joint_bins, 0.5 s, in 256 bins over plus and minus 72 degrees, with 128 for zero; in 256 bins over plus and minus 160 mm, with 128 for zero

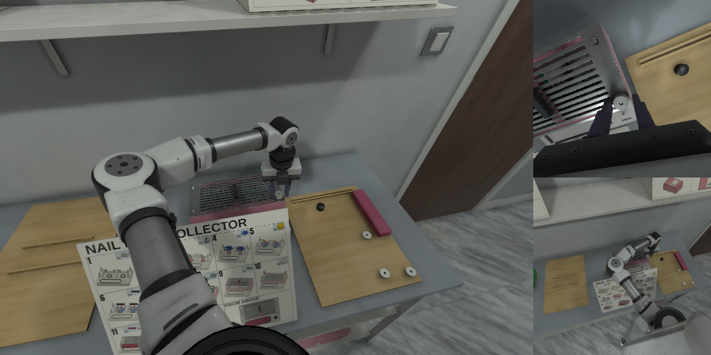R joints -30 96 98 97 85 81 121, 742 -166 113, 0 0 -100, -14 -99 0, 35. Torso joints 678. Base. Camera 251 -17 673, 70 -15 -70, -21 -98 0

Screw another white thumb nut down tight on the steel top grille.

132 132 125 132 124 129 94 88 128 128 128 128
